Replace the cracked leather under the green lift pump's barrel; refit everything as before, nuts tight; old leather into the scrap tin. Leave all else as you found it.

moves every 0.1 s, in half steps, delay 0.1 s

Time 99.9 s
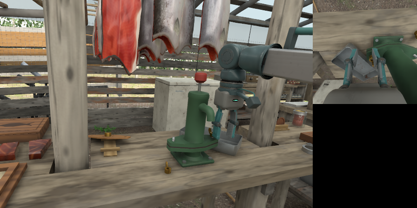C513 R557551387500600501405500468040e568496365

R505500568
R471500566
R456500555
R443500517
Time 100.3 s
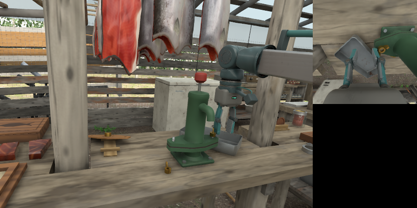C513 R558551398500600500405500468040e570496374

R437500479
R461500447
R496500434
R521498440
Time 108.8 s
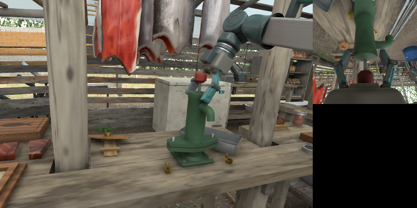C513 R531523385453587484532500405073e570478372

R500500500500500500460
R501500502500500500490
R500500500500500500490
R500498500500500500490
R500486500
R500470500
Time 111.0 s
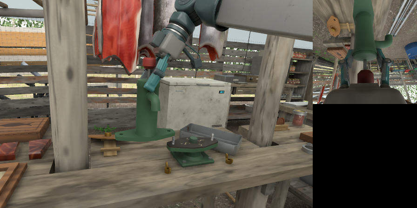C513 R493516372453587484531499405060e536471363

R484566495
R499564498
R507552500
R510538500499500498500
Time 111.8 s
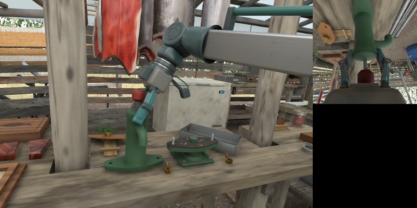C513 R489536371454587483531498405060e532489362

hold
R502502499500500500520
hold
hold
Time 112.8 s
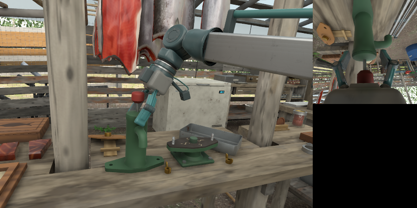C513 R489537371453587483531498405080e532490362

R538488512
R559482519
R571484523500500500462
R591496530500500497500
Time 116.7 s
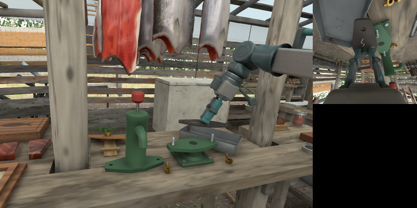C513 R546543402456589507485500401021e581495375

R554532567502560499500
R539538551502544499500
R525542531502528499500
R512536513
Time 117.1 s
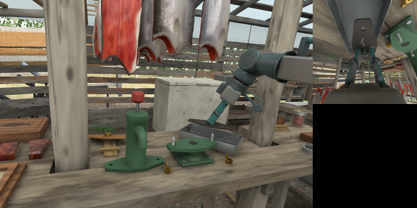C513 R555549414461589523450500414021e587499378

hold
hold
R500500500
hold
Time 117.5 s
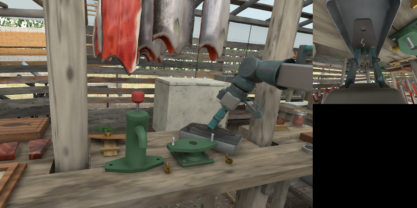C513 R557553416463589525445500417021e587503378

hold
R500516500500502500500
R498532501
R498550501
R498556501
R500550500
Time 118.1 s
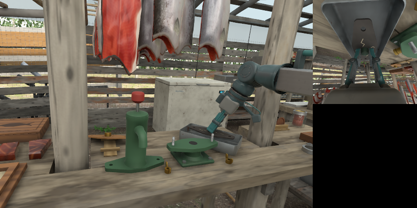C513 R557558416463589525444500417021e587507378

R500540500
R500522500
R500510500501500502515
hold
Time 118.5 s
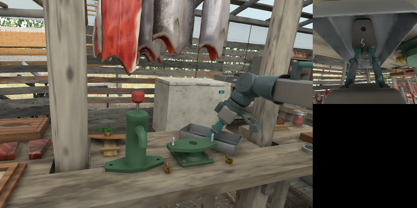C513 R557566416463589525444500417021e587514378

hold
hold
hold
hold
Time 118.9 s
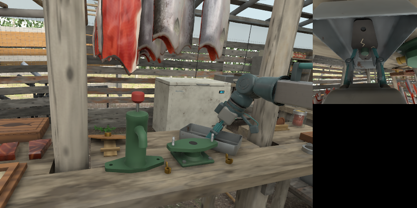C513 R557566416462589526444500417036e587514378

R500478500
R499458498
R494440499
R483438497498498501500
R452446498497496502500
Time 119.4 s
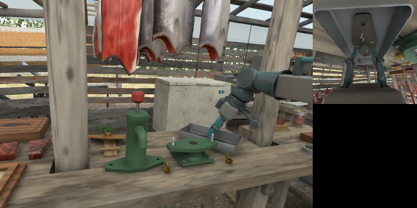C513 R556560416462589526444500417036e587509378

R418458496495492504510
R384472493494488505500
R364482493492486506500
R354488493490486507500
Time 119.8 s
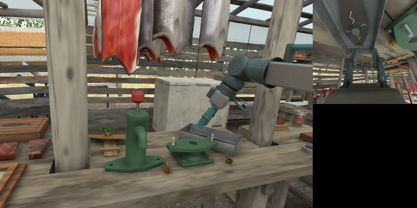C513 R544552415460589522448497415042e578502380

R350492491490486507500
R347492490490486507500
R348494492492486506500
R350494491490484507500
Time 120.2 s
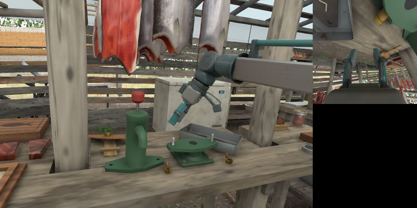C513 R518550414455588513455491411046e556501385

R351496492490484507500
R350496491490484507500
R353500491492486506500
R368510492494488505500
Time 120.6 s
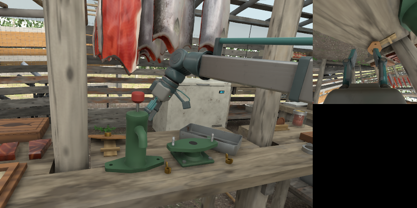C513 R492549412451587504464484408046e534501390

R388520493494492505500
R422528495495494504500
R452530498
R479522498
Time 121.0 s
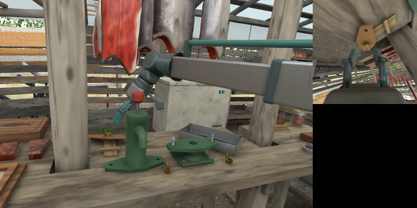C513 R471552411449586497470479407046e516504393

R492512499
hold
hold
hold
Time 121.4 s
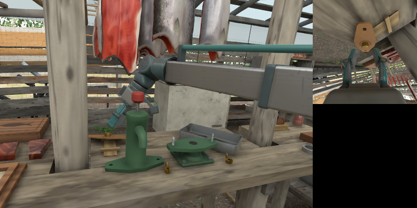C513 R468555411449586497471479407046e513507393

R487518499500502500500
R477536499500504500500
R469548498
R473544500
R484528499
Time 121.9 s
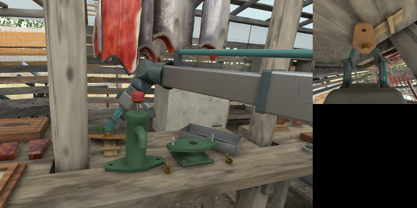C513 R465560410449586497469479407046e510511393

hold
hold
R500500500
hold
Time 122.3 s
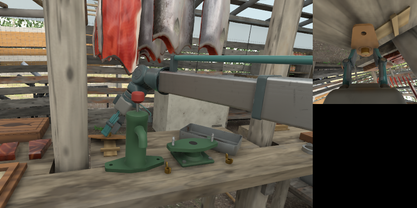C513 R463563410449586498469479407046e508514393

R498500501500500500470
R500500500
hold
hold
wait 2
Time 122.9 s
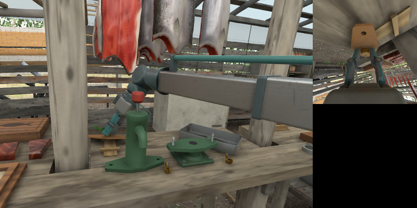C513 R463563410449586498469479407023e508514393

hold
hold
R500480500500500500492
R504458499
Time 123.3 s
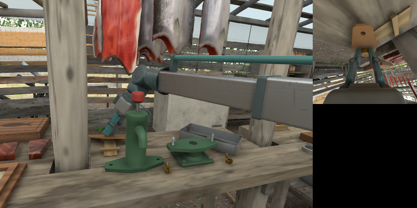C513 R463563410449586498469479407021e508514393

R522442493503494500500
R547440483506488501500
R582448473507480502504
R609454463510472503500
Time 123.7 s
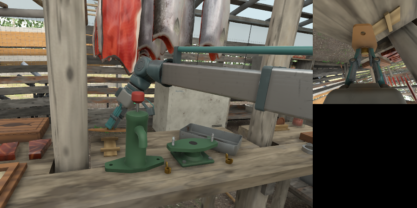C513 R466555409449586497472480406020e511507392

R629462456511468505500
R635468454512466506500
R637472454510466507500
R637472454510466507500
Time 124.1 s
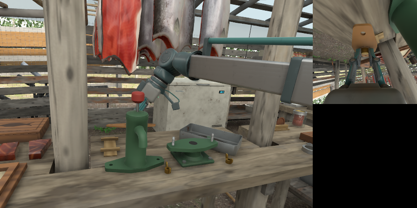C513 R487548402447585494490486402021e532501386

R636472453509466509500
R635472454509466509500
R633476455509466509500
R627480457509468509500
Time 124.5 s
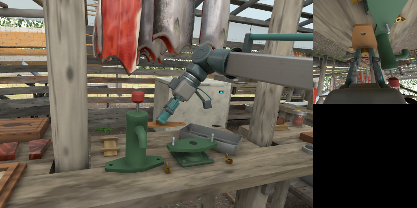C513 R511543394445582488511492401021e555498380

R611494461506472508500
R589508470505478506500
R556524482502486503500
R529530492501492502500
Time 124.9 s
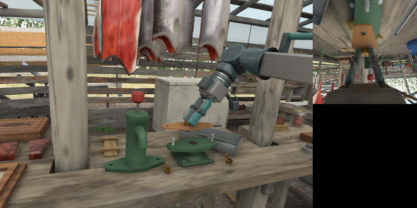C513 R531542387443580481528498404021e575498376

R510524497
R503514500
hold
hold
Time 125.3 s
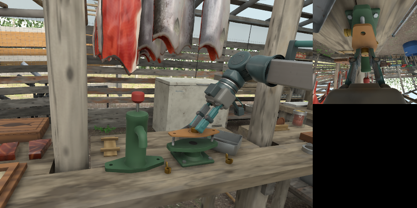C513 R535546386443580480531498405021e578501375

hold
hold
R499502498506502501500
R499506498
R499510498
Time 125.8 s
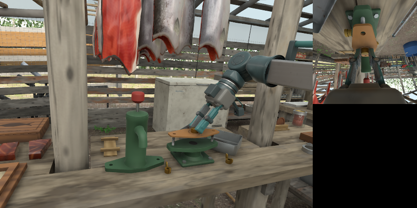C513 R535546386443580481531500405021e578502375

R500512500
R500512500
R500512500
R500514500
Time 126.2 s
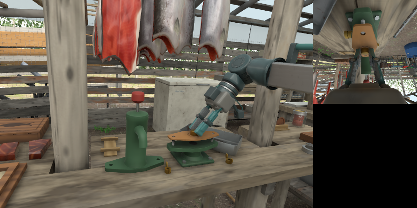C513 R535548386443580482531501405021e578503374

R500514500
R500514500
R500514500
R500514500
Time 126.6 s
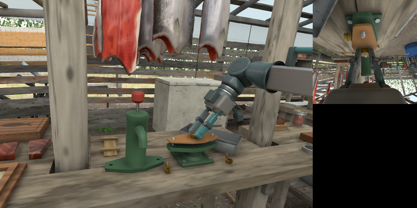C513 R535551386443580482531501405021e578505374

R501514502
R500514500
R500512500
hold
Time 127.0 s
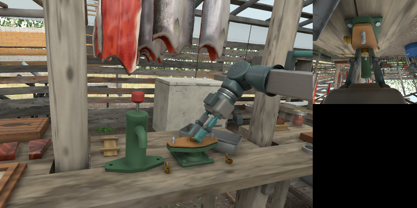C513 R535553386443580482531501405021e578508374

hold
hold
R502500499500500500517
hold
hold
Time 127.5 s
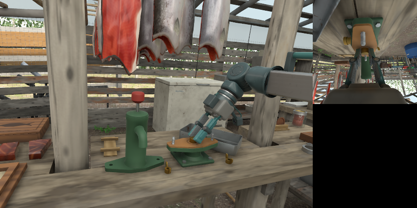C513 R535554386443580482531501405021e578508374

hold
hold
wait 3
R498482501
R497462500500500500540
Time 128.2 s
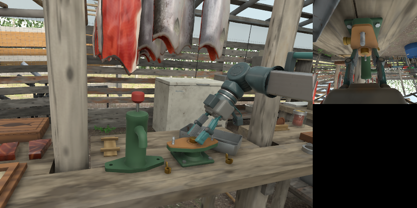C513 R535554386443580482531501405038e578508374

R485440496502500499540
R467430489502500496540
R437426482501500492540
R413426472502500489540
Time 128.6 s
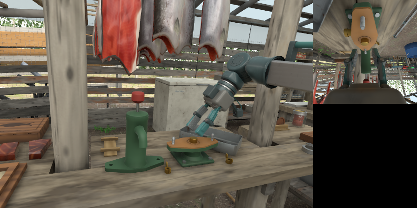C513 R533545385444581483531501405046e576501373

R398434468503500488532
R396444467503500490500
R406462470501500492500
R421480473
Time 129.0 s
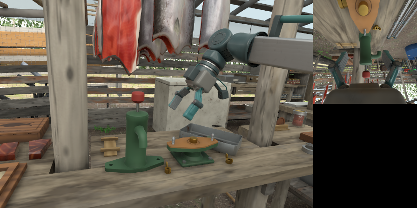C513 R516533380449585484531501405090e558488368

R439496480500500497500
R456506487
R474506492
hold
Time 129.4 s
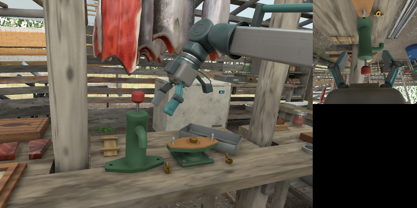C513 R504531376452586484531500405090e546486365

hold
hold
R481508494
R462514488500498500500
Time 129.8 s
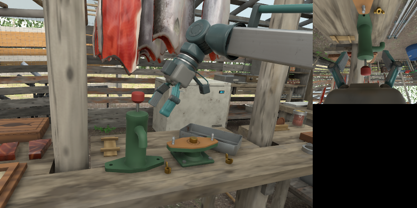C513 R503532376452586485531500405090e545486365

R443520482
R436522480
R443522482
R454518484
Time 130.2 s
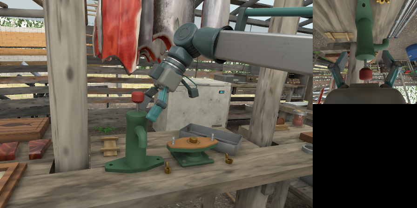C513 R493535373452586484531500405090e538488363

R473510490
hold
hold
hold
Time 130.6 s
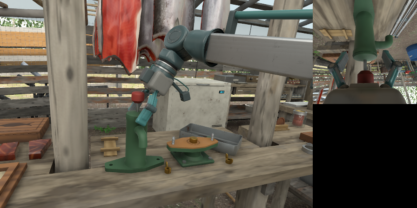C513 R489537371452586484531500405090e532491362

R500500500500500500460
R500500500500500500460
R500500500500500500460
hold
R500500500500500500460
R500500500500500500460
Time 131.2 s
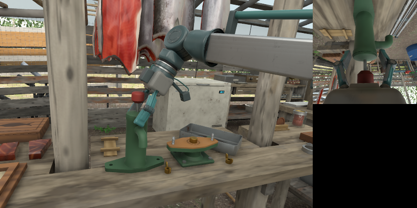C513 R489537371452586484531500405069e532491361

R498500501500500500460
R500500500500500500490
R500498500500500500490
R500486500500500500490
R498468501
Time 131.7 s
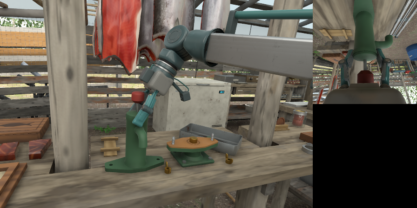C513 R489537371452586484531500405060e532490362

R496442498
R498416497
R509398499
R521398502
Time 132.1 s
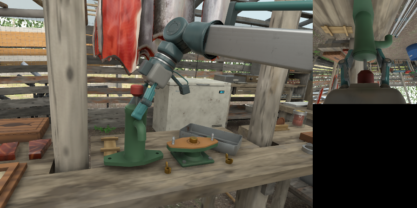C513 R488530371452586484531500405060e532485361

R541408509
R559422514498502501500
R575440522
R587456528497500500500
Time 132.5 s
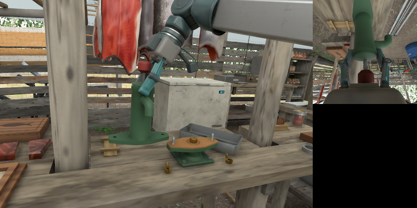C513 R493516372452586484531500405060e536472362

R593470529
R596476529
R597482531
R597486531
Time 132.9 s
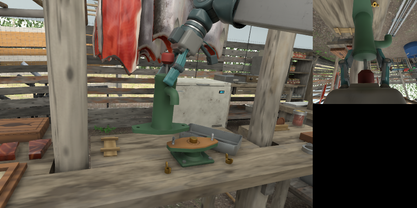C513 R509511378452586483531498405060e550467367

R594492530
R587496528500498500500
R573506521
R555514517
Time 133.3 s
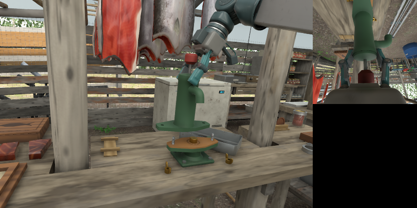C513 R525510383452586483532499405060e564467372

R531520509
R515518504
R506508498
hold
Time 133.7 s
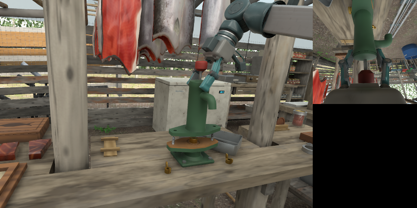C513 R531515385452586483532499405060e570471374

hold
R503490500499500498500
hold
hold
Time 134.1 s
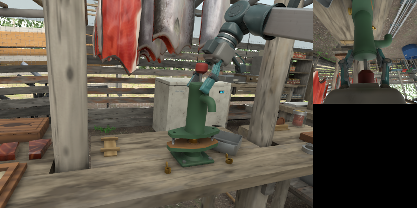C513 R532516385452586482532498405060e570472373

hold
R503490498
R505488496
R504488495
hold
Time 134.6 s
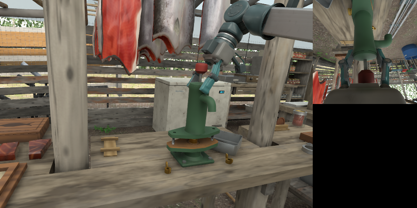C513 R532516385453586482532498405060e570472374

hold
hold
R503490500498500501500
R503490500497500502500
R504494499495500504500
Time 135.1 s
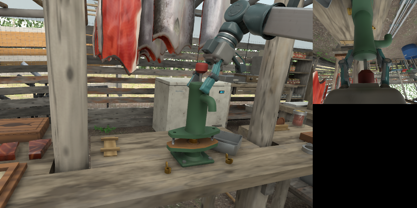C513 R532516385453586482532498405060e570472373

R504498499
R504502499
R503502498
R502504499
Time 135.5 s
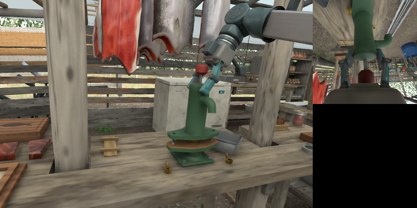C513 R532517385451585480532497405060e571473374

R503504498
R503504500
R504504499
R504502499
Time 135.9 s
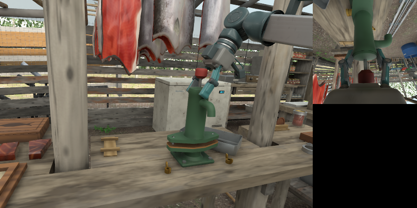C513 R532520385451585481532497405060e571476374

R504502499
R503504500
R502504499
R503500498
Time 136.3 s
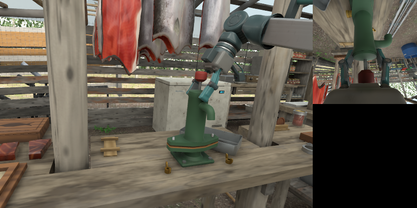C513 R532522385451585481532497405060e571478374

R503494498
hold
hold
R503490500
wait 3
R500498497500500500520
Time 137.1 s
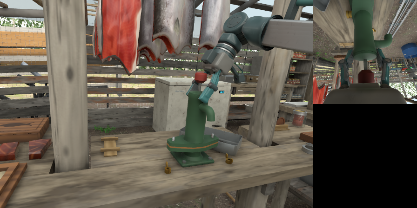C513 R532523385451585480532497405060e571478374

hold
hold
hold
hold
